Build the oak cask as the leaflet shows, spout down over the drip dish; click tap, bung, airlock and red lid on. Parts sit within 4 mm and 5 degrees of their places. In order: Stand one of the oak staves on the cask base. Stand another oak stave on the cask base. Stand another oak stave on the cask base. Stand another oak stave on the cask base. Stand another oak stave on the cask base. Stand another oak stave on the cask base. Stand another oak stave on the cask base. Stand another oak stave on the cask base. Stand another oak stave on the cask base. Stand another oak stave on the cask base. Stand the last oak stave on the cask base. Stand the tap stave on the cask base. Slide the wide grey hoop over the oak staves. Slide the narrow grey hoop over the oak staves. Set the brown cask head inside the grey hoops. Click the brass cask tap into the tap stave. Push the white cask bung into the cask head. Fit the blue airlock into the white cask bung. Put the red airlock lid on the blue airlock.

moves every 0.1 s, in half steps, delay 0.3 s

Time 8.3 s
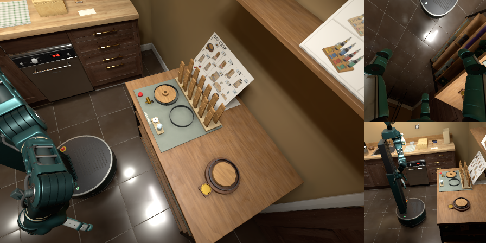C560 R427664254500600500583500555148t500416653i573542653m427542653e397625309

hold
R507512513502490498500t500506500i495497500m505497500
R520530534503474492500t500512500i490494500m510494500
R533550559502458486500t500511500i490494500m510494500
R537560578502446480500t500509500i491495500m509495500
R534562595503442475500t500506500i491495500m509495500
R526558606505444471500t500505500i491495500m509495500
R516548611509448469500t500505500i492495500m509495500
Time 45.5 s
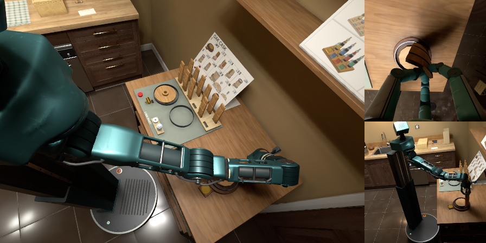C560 R592682296504600495507495400004t500493648i515509652m494503650e526629286

Rt500485504i505503501m485509504
Rt500494502m492504502
Rt500499500i501501500m498501500
Rt500502500m501499500
hold
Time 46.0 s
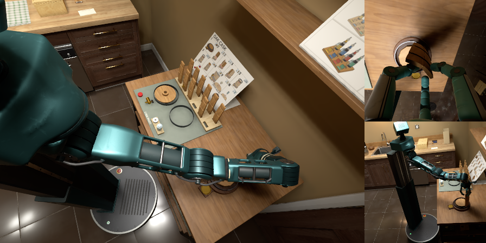C560 R592682296504600495507495400030t500476653i519511652m480512652e525629286

hold
R500480500t500496499i504502500m496502500
R502460500t500492499i507504500m493504500
R506440495494504499500t500492500
R509430489486510500500
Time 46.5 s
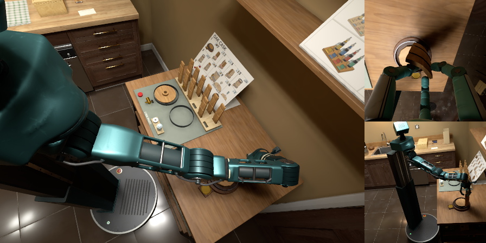C560 R592682296504600495507495400030t500477653i520511652m480512652e526629287

R518414480470522497500
R527406469457532497500
R531410466453538491500
R527426469457536489500
R519446476465528490500
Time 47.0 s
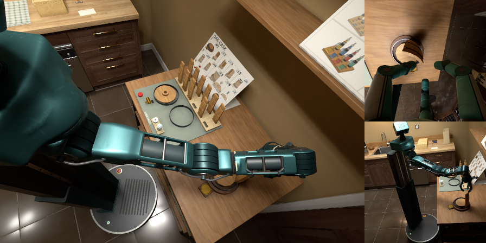C560 R595664293504598480496480402046t500468653i527515652m473515652e528623288

R514458480473522491500
R507478487485512494500
hold
R502500500
hold
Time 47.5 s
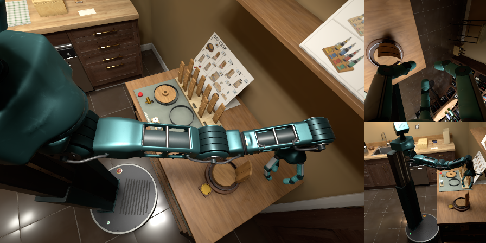C560 R601647285502586449468452418046t500468653i527515652m473516652e531610297

hold
hold
B493500499
B480500497
R494498499 B465500494
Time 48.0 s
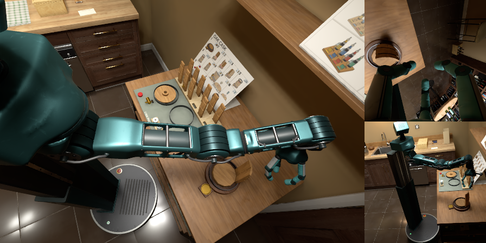C560 R601647285503586449469452418046t500468653i527515652m473516652e531610297

B453500492
B444501490
B439501489
B437501489
B439501491
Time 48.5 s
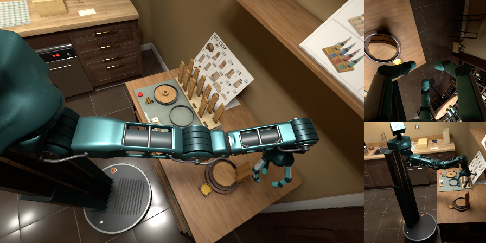C560 R586648282501586449467452419046t500468653i527515652m473516652e519610296

B445501491
B453500493
B465500495
B479500496
hold
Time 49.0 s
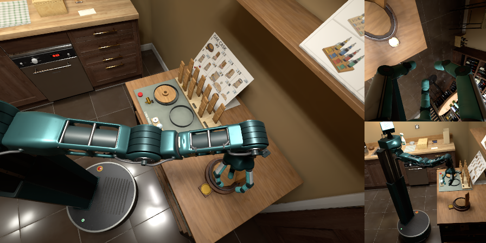C560 R551647278500586449464452420046t500468653i527515652m473516652e483611293

hold
hold
hold
hold
hold
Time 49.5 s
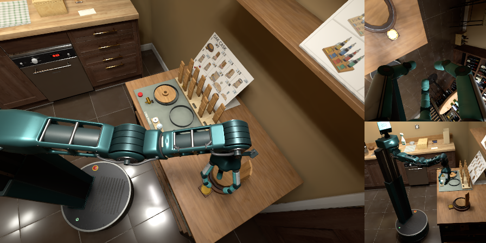C560 R547648277499586449464452420046t500468653i527515652m473516652e478611293

hold
hold
hold
B501500501
B503500508
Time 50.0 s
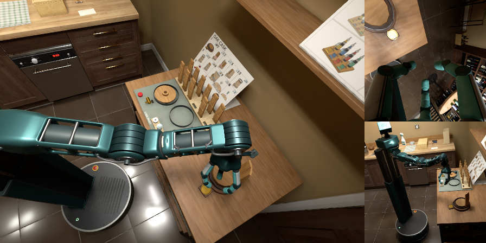C560 R546647277500586449463452420046t500468653i527515652m473516652e478611293

B506500518
B510500529
R502500504 B514501539
R507502505 B518501549
B522501557
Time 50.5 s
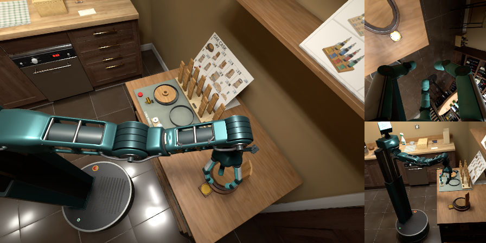C560 R548647282501586449466452419046t500468653i527515652m473516652e479611295

R502502504 B525501563
B527502571
B528502577
B529502580
B530502581
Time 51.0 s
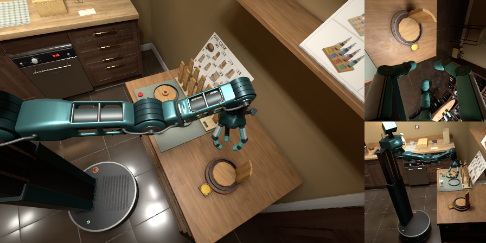C560 R559647317511586450482452414046t500468653i527515652m473516652e487610315

R500500504 B531502582
B532502583
B531502581
B529502578
R498498498 B527502574
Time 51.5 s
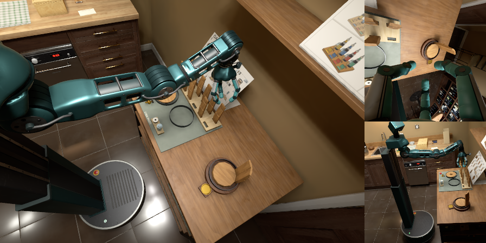C560 R560647371525586455508452413046t500468653i527515652m473516652e492610347

B525502567
B522502559
B519501550
B516501542
R502500496 B512501533
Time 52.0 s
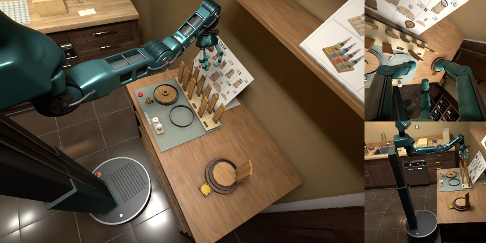C560 R548647419536586463531452418046t500468653i527515652m473516652e489610379

B508501523
R500498496 B504501511
R499496494
hold
hold
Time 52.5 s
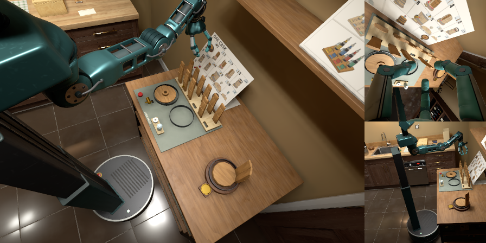C560 R538647439540586468541452423046t500468653i527515652m473516652e483610394

hold
R500502502
hold
hold
hold
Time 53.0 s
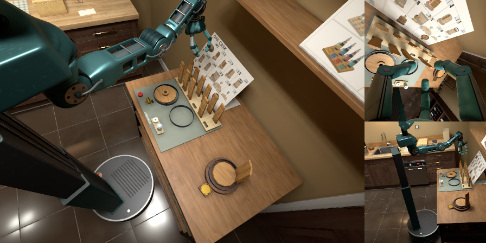C560 R538647439540586469541452422046t500468653i527515652m473516652e483611394

B500500500
hold
hold
hold
R501524490501490512500t500506500i496498500m504497500
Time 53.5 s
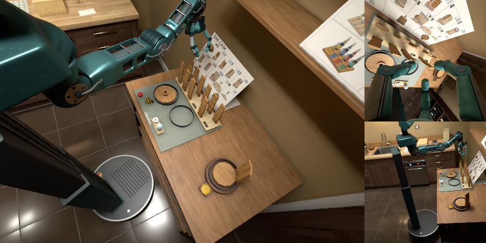C560 R538647439540586468541452423046t500468653i527515652m473516652e483611394

R499552476503478526500
R502578460508470537500t500506500m504497500
R501588454515464543500t500501500m501499500
R499594450519464544500t500507498i493496498m508495497
R495586452523468542500t500501500i499499500m502499500
R492568461522476532500t500504498i496498498m505497498
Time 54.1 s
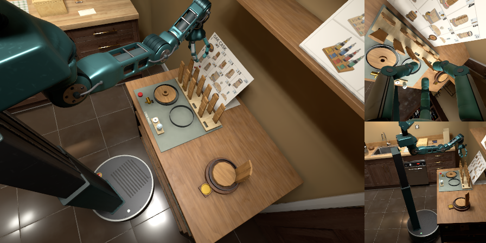C560 R537657435530592475558462428037t500474653i523514652m477513652e488615389

R491550469519482522500t500498501i501501501m498501501
R494530481511490513500
R497516490507496507500
R500508496502498504500
hold
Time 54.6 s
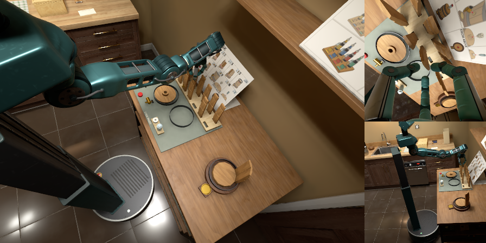C560 R535678424502600499583497444029t500477652i520512651m481511651e496626375

hold
hold
hold
R500512500
R500524500
R500530500
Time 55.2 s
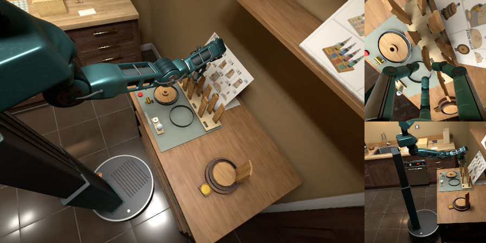C560 R535679423500600500583500445031t500476653i521512652m480512652e496626375

R500526500
R502516500
R500508500
hold
R500502500
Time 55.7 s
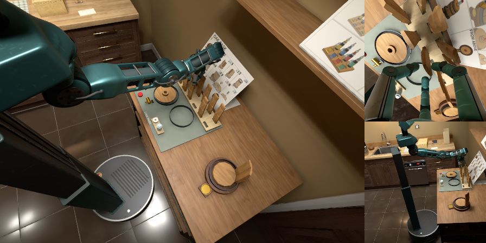C560 R535684423500600500583500445031t500476653i521512652m480512652e496626375

hold
hold
hold
Rt500505500i496498500m503498500
hold
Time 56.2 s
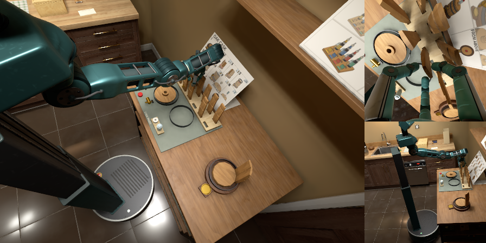C560 R535686423500600500583500445031t500476653i521512652m480512652e496626375

Rt500506500i496498500m504498500
Rt500505500i496498500m504498500
Rt500505500i496498500m504498500
Rt500505500i496498500m504498500
Rt500505500i496498500m504498500
Ri496497500m504498500
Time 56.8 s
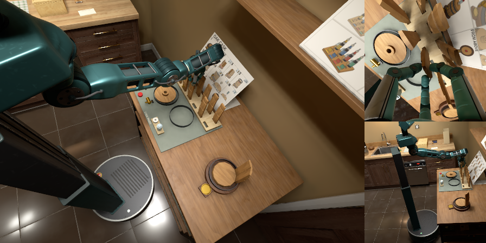C560 R535685423500600500583500445018t500484653i516509652m484509652e496626375

Rt500500499i500500499m504498500
Ri500500499m502499500
Rt500512494i486492492m511494493
Rt500521489i474485484m522487484
Rt500526484i466481474m529483475
Rt500522486i465480472m524486480
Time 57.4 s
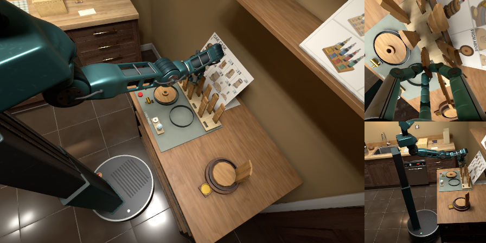C560 R535685423500600500583500445012t500487652i515509653m489506653e496626375

Rt500520487m524486479
Ri466481474
Ri466481474
Rt500519488i466481474
hold
R500490500i465481473
R500476500i465481473
R496462500498502504500i465482473
R488456501495504509500t501519488i465482473
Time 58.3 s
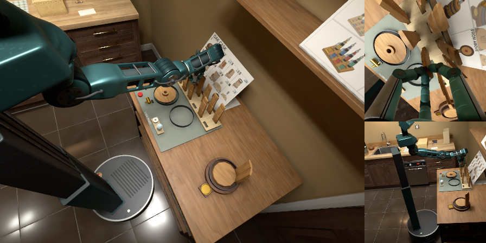C560 R535685423500600500583500445003t500494650i514508653m494504649e496626375

R469458511492504517500t501519488i465482473
R441462529491502525500t501519488i465482473
R421466553497494525500t501519488i465482473
R412472576506480515500t501519488i464483473
R413476592514466502500t501519488i464483473
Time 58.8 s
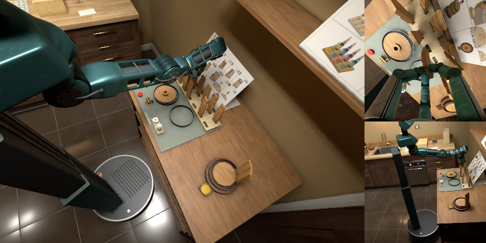C560 R530676425491600496582505443003t500494650i514508653m494504649e497618378

R422476599523454489500t501518488i464483473
R438476597530448481500t501518488i464483473
R455476589531444474500t501518488i464483472
R474474575531444468500t501518488i464483472
R489474564529444467500t501518488i464483472
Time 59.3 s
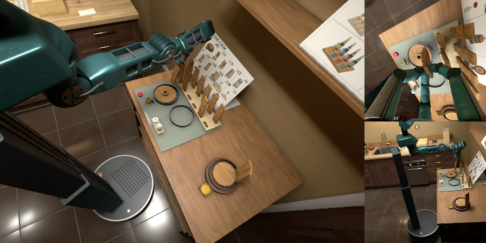C560 R511670444486599501592513463003t500494650i514508653m494504649e490610389

R502474552524444465500t501518488i463484472
R513470545522444463500t501518489i463484472
R520468538518444462500t502518489i463484472
R525466529514444460500t502518489i463484472
R531460523512442460500t502518489i463484472
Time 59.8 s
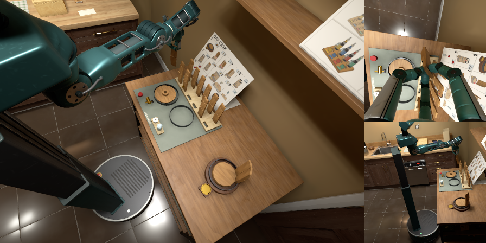C560 R505662465509596527597486519003t500494650i514508653m494504649e480603398

R534460514508440463500t502518489i463484472
R537454508504438463500t502518489i463484472
R540450500500438464500t502518489i462485472
R545446489496438466500t502518489i462485472
R550444478493438471500t502518489i462485472
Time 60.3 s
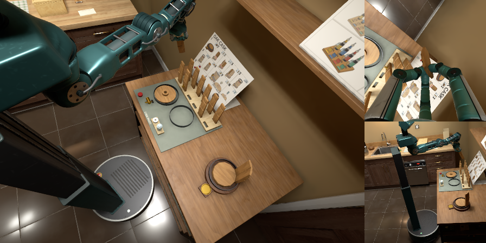C560 R513653472520586546565453560003t500494650i514508653m494503649e478598400

R554442464491440475500t502518489i462485471e522466483
R559444449488440479500t502518489i462485471
R561454433484444484500t502517489i462485471e533480472
R567462416483446488500t502517489i462486471
R570474404483452494500t502517489i462486471
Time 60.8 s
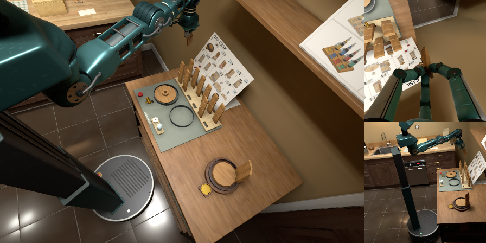C560 R526638466515584553509446583003t500494650i514508653m494503649e482589397

R569480396484456500500t502517489i461486471
R566486388484462502500t502517489i461486471
R562492383482466502500t503517489i461486471
R558498383484470504500t503517489i461486470
R556500383487474505500t503517489i461486470
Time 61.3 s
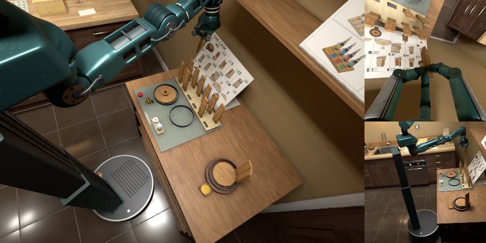C560 R543630442498590543467458585003t500494650i514508652m494503649e494585386

R554504382489478505500t503517490i461486471
R549506380489480505500t503517490i461487471
R547510378488480503500t503516490i461487470
R547512378490482503500t503516490i461487470
R545520378492484503500t503516490i460487470
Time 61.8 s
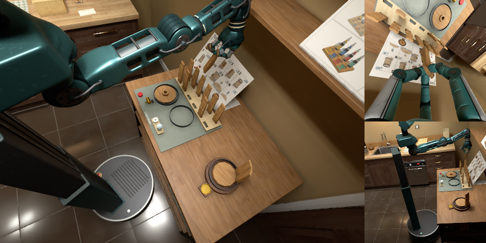C560 R558630411485594530449467579003t500494651i514508652m494503649e504588372

R543526381494482501500t503516490i460487470
R542534383494482499500t503516490i460487470
R542542385494482497500t503516490i460487470
R542550387495480492500t503516491i460487470
R540558391495478490500t503516491i460487470
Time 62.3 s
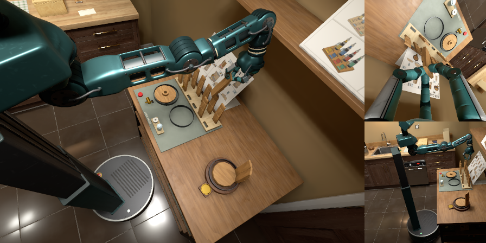C560 R569635382479596521438471573003t500494651i514508652m494503649e511594360

R539562393493478489500t503516491i460487470
R537564395493476489500t503516490i460488469
R535568396495476487500t503515490i460488469
R533570396494478485500t503515490i460488469
R529570400492478483500t503515491i460488470
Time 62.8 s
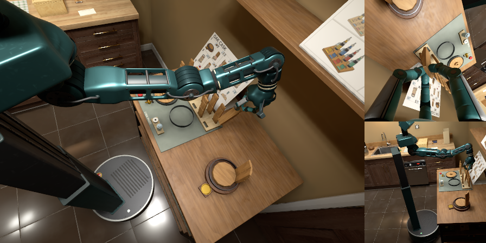C560 R581650350483598511423480560003t500494651i514508652m494503649e515611341

R526566407492480483500t503516490i459488469m524485479
R522558421494484485500t504516490i459488469m524485479
R516542440495488487500t504516490i459488469m524485479
R510526463497492490500t504515491i459488469m524485479
R504516479497496494500t504515491i459489469m523485479
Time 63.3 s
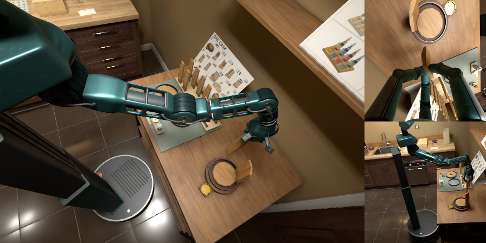C560 R588667326493600503411492545003t500493651i514508652m494503649e512624330

R501508490t504515491i459489469m523485479
R500504498500498498500t504515491i459489469m524485479
R500500500t504515491i459489469m524485479
Rt504515491i459489469m524485479
Rt504515492i459489469m524485479
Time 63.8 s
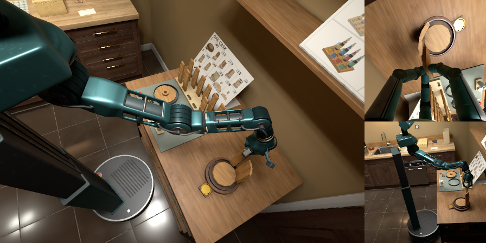C560 R591674316500600500408500539003t500493651i514508652m494503649e510630325

R500498500t504514492i459489469m524485479
Rt504514492i459489469m524485479
Rt504514492i459489469
Rt504514492i459489469
R504500498500502500500t504514492i459489469
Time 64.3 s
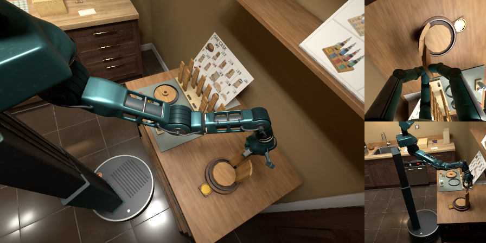C560 R591674316501600501408500538003t500493651i514508652m494503649e510630325

R511502493500506498500t504514492i459489469
R513504491t504514492i459489469m525486478
R507506493t504514492i459489469
R500508496t504513492i459489469
R496514496t504513492i459489469
R494518497t504513492i459489469
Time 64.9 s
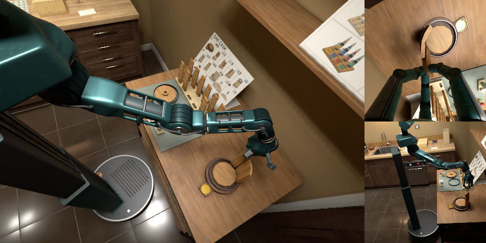C560 R593675314501600500409501541003t500493651i514508652m494503649e511627324

R498518496t504513493i459489469m525486478
R502516498t504513493i459489469
R506516497t504513493i459489469m526486478
R504514498t504513493i459489469m526486478
R502510498t504513493i459489469m526486478
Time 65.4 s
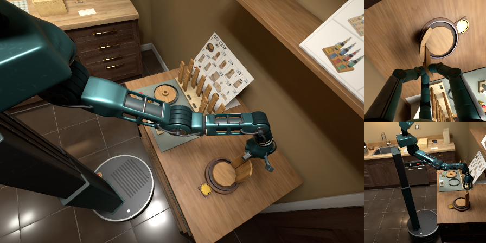C560 R593679313501600501409501541003t500493651i514508652m494503649e510629324

R500506498t504513493i459489469m526487478
Rt504512493i459489469m526487477
Rt504512493i459489469m526487477
Rt504512493i459489469m526487477
Rt504512493i459489469m526487477
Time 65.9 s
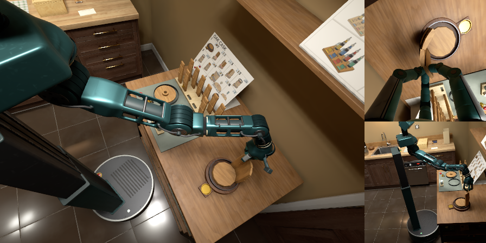C560 R593681313501600501409501541003t500493651i514508652m494503649e511628323

Rt502506497i476492487m515493490
Rt500500501i499500500m501500500
Rt500499500i501500500m499500500
Rt500498500i501501500m498501500
Rt500498499i500500499m498501499
Rt500497499i501501499m498501499
Rt500487500i506504499m490506501
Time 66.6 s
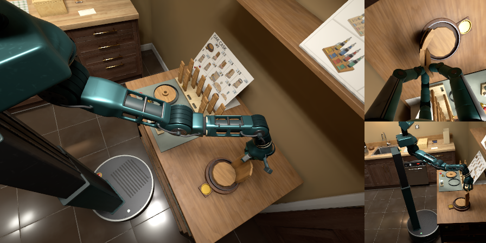C560 R593681313502600500409501541007t500492652i517510653m493504650e511628323

Rt500485501i507504499m489506503
Rt500490501i505503500
Rt500497501i500500501
Ri497498501
R500500502
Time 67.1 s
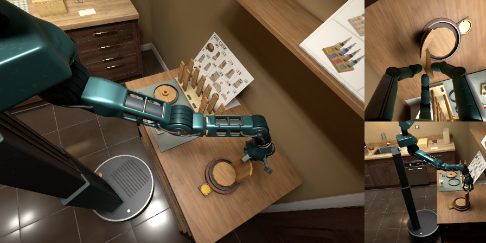C560 R593681313501600500409501541024t500480651i521512652m485509650e511628323

hold
hold
hold
R500482500t500499500i501501499m498501500
R498464502
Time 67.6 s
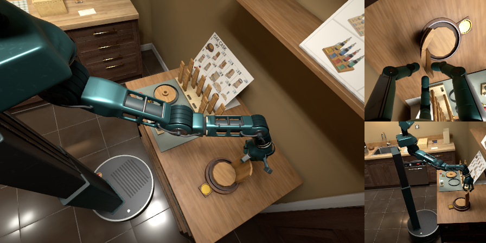C560 R593681313501600501409501541029t500477652i520512653m481511652e511628323

R496450515500498502500
R492452533502494504500
R483460566505488508500
R476472595507482509500
R470484614509478511500
